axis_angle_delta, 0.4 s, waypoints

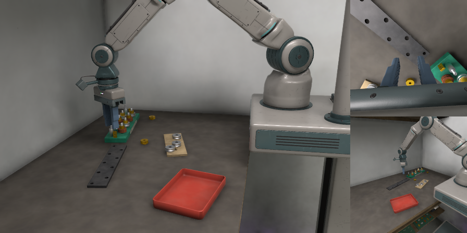R 610 160 908, 0 -1 -100, 84 -55 0, 31. Base. Camera 169 1090 1252, 23 -92 -31, -97 -23 -3

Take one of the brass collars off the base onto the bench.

position: 2.0 -9.5 -0.1; rotation: 0.00 0.00 -1.00 25.9
base: 0.0 0.0 0.0
